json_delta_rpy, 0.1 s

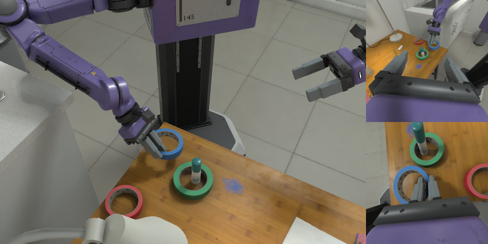R 436 -236 63, 42 43 -80, 72 -70 0, 14. L 500 112 287, -11 -92 -38, -94 21 -25, 94. Camera 1023 -336 887, -62 18 -76, 28 96 0

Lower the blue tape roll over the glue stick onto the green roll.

{"right": {"position": {"x": 10.2, "y": 3.4, "z": 19.0}, "rotation": {"roll": 0.0, "pitch": -0.1, "yaw": -2.3}, "grip": 0.00}}
